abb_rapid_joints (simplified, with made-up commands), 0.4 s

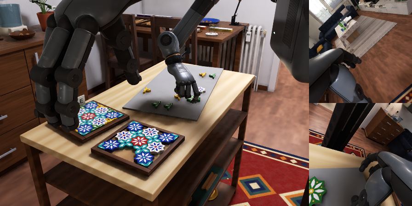R joints 70 81 -113 100 -44 56 52, 368 -252 834, 0 1 -100, -61 80 1, 37, tips 17 10 114, 27 83 115, 6 44 75, -13 40 67. L joints 68 123 -56 119 -98 85 -102, 428 443 1162, 0 0 -100, -49 -87 0, 96, tips 17 13 122, 29 -106 123, 6 -107 125, -18 -107 121. Torso joints 680. Base. Camera 315 716 1285, 16 -89 -44, -99 -17 -1
T_ROB_R: MoveAbsJ [70.4,80.5,-113.1,99.5,-43.6,56.0,52.4], v10, fine, tool0;
T_ROB_R: g_MoveTo 37.2;
T_ROB_R: Set_thumb [17.0,9.8,113.7];
T_ROB_R: Set_index [27.1,83.1,115.1];
T_ROB_R: Set_middle [5.6,43.8,74.8];
T_ROB_R: Set_ring [-13.1,40.1,66.7];
T_ROB_L: MoveAbsJ [67.6,123.5,-55.9,118.8,-98.2,85.0,-102.3], v10, fine, tool0;
T_ROB_L: g_MoveTo 96.0;
T_ROB_L: Set_thumb [16.9,12.6,122.0];
T_ROB_L: Set_index [29.1,-106.0,123.5];
T_ROB_L: Set_middle [5.6,-106.9,124.6];
T_ROB_L: Set_ring [-18.0,-107.0,121.0];
Set_torso [679.6];
Set_base [0.0,0.0,0.0];

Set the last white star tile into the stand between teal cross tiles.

T_ROB_R: MoveAbsJ [66.2,90.5,-114.5,94.4,-43.1,63.4,37.6], v300, fine, tool0;
T_ROB_R: g_MoveTo 37.6;
T_ROB_R: Set_thumb [17.2,9.5,114.1];
T_ROB_R: Set_index [27.6,83.0,115.1];
T_ROB_R: Set_middle [5.6,43.8,74.9];
T_ROB_R: Set_ring [-13.2,40.4,66.5];
T_ROB_L: MoveAbsJ [67.4,123.5,-56.2,119.0,-98.5,84.6,-102.0], v10, fine, tool0;
Set_torso [682.6];
